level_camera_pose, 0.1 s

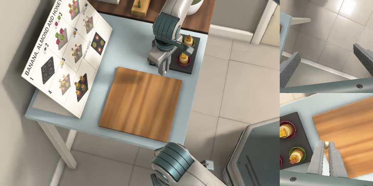R 61 1210 700, 0 100 -1, -65 -1 -76, 12. L 54 1047 228, 0 100 0, 27 0 -96, 128. Base. Camera 1307, -2 89 45, 100 2 0
R515802425500600499435499424012 L513762307500600500527500404128 B500500500

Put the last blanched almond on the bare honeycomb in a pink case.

R525803435500600500406500467010
